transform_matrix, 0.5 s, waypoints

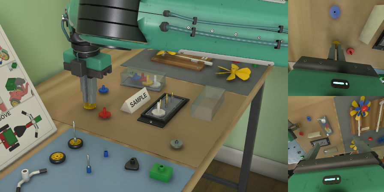R 611 -1 238, 0 0 -100, 0 -100 0, 110. L 665 249 31, 0 0 -100, -100 -7 0, 6. Camera 71 906 503, 48 -74 -47, -83 -55 1
right matrix: 1.000 0.000 -0.002 0.611 0.000 -1.000 -0.002 -0.001 -0.002 0.002 -1.000 0.238; gripper: 0.110
left matrix: 0.075 -0.997 0.003 0.665 -0.997 -0.075 -0.002 0.249 0.002 -0.003 -1.000 0.031; gripper: 0.006

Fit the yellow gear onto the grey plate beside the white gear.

right matrix: 1.000 0.000 -0.001 0.611 0.000 -1.000 -0.001 -0.001 -0.001 0.001 -1.000 0.238
left matrix: 0.075 -0.997 0.004 0.661 -0.997 -0.075 0.000 0.247 0.000 -0.004 -1.000 0.058
